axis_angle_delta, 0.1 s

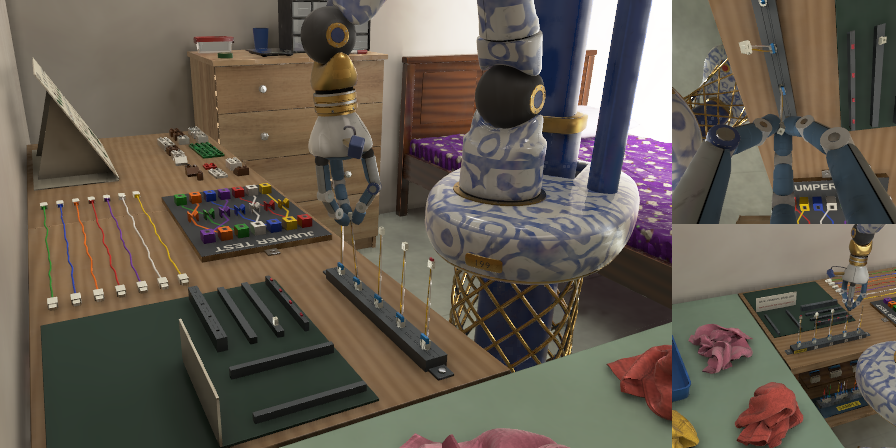R 364 -129 130, -3 12 -99, 28 -95 -12, 2, tips 0 -13 148, 7 3 147, -6 2 145. Camera 1073 298 430, -79 -50 -36, -54 84 1

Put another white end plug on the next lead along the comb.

position: 0.2 -0.3 0.7; rotation: -0.25 -0.96 -0.13 0.2; gripper: 0.0; thumb: 0.0 1.7 -0.9; index: -1.2 -1.0 -0.9; middle: 1.2 -0.6 -0.7
